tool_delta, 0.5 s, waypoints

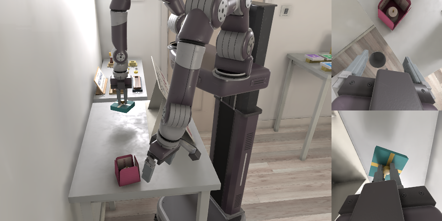R -201 553 1125, -1 100 0, -99 -1 -13, 19. L -21 545 640, -24 96 18, 62 0 78, 94. Base. Camera 663, 0 47 88, 100 -1 0

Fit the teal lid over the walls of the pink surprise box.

R687494491501501543497 L500500500500500500500 B500500500
